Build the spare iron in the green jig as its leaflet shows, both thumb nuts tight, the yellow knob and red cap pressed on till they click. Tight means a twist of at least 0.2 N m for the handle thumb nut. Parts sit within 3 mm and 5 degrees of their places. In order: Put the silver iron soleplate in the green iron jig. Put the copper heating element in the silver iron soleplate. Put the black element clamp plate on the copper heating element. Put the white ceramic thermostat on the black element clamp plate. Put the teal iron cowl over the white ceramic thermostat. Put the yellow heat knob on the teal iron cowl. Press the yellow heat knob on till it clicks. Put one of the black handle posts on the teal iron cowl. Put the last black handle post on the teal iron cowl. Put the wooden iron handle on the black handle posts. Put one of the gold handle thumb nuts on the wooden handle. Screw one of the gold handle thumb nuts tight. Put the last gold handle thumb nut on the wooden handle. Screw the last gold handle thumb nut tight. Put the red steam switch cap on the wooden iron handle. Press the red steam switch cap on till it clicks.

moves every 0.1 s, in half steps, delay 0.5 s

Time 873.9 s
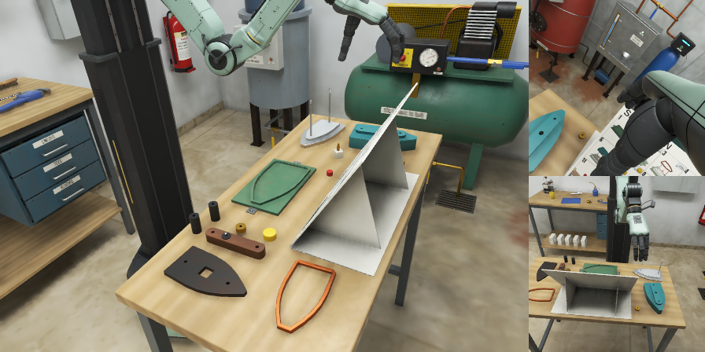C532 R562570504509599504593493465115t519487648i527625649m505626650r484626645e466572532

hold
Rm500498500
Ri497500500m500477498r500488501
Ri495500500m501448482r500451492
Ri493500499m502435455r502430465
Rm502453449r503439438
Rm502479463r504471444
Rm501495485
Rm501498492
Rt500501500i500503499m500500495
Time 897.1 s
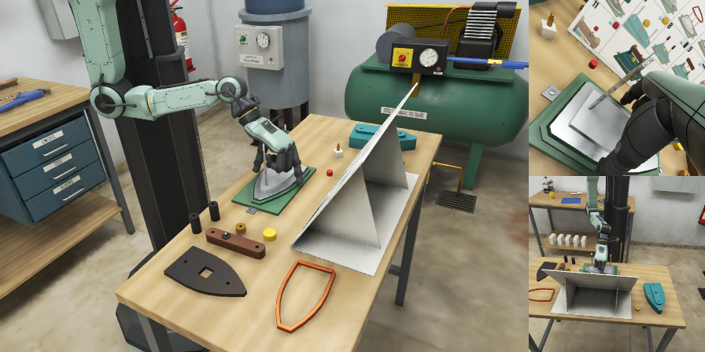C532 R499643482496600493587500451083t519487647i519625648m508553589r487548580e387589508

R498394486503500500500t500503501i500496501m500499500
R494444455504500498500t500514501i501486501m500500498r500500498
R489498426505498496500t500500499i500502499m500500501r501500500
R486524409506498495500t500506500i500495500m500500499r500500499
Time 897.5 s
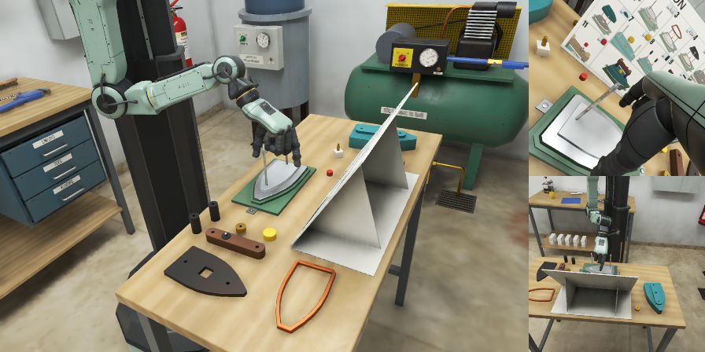C532 R499630482496600493587500451076t520491648i519619650m508553589r487548580e389589508

R486526399t500490498i500512498m500500502r500500501
R484522392498502499500i500506499r500500501
R483518387495504504500m500500501
R482514381492506507500
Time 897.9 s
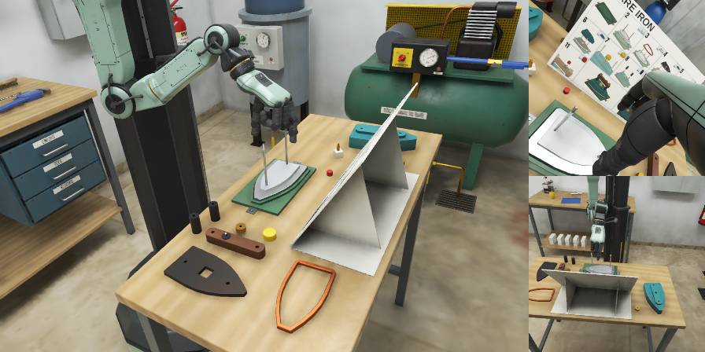C532 R498610476498600495587499451056t520504651i520606652m508552588r486548578e395590507

R487512379490506507500
R494514380490504507500
R505518381492502507500
R518524381495500504500
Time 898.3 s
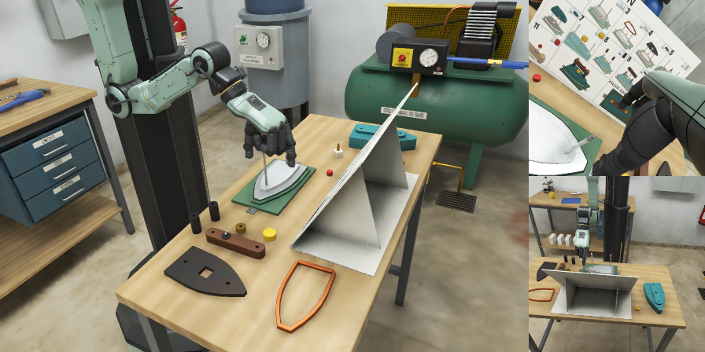C532 R495614456500600498588499452066t520498649i520614650m508552590r487548579e397590508

R530530385496496502500
R538532391497494500500
R545534398500494497500
R547534408501494496500
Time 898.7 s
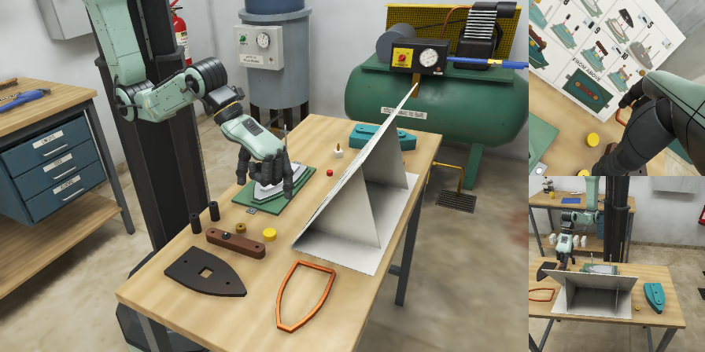C532 R492618427495600493586501449070t520496649i520616650m508552590r487548580e407589500

R543538420501494496500
R538542433501494496500
R532546449500494497500
R521546469
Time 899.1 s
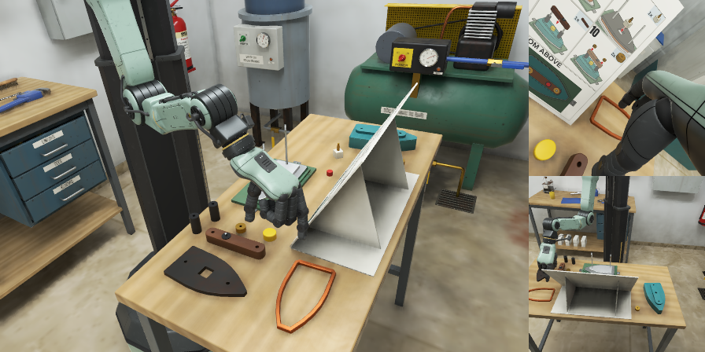C532 R499625402493599492587502452070t520495649i520616650m508552590r487548580e419586484

R510540487
R504522498500500497500
hold
R502498501498500499500
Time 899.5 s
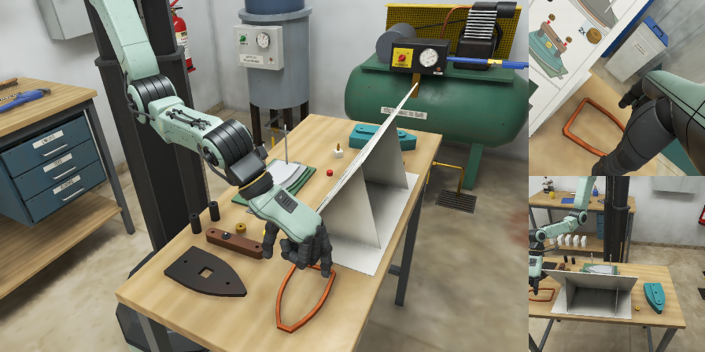C532 R507633386496600494589501455070t520496649i520616650m508552590r487548580e428578468

hold
R502506501
R503520500
R504530498
